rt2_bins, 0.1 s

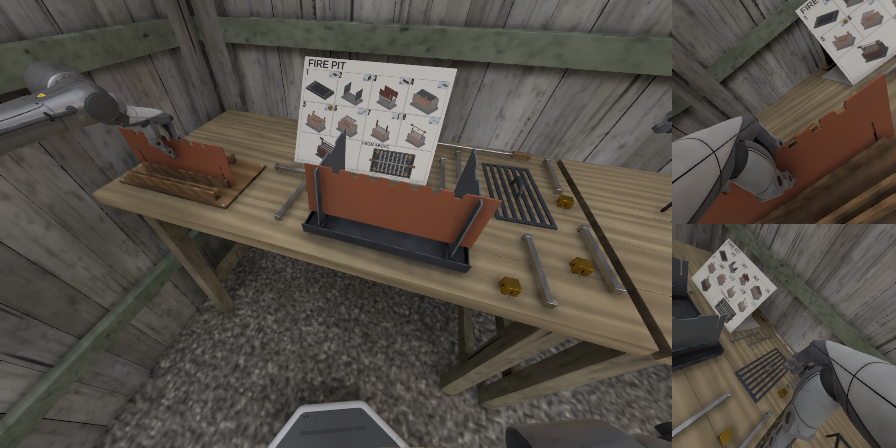R 405 -540 265, 0 0 -100, 100 0 0, 104, tips 9 -10 133, 25 112 135, 7 113 135, -11 113 131. L 766 395 83, 9 -4 -99, -92 37 -10, 0, tips 17 -42 134, 30 -55 135, 6 -56 134, -11 -74 133. Base. Camera 137 -5 424, 69 -5 -72, -7 -100 0

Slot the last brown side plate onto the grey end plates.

0 127 128 128 128 128 128 0 128 128 128 128 128 128 128 128 128 128 128 128 127 127 134 128 128 128 255 128 128 128 128 128 128 128 128 128 128 128 128 128 128 128
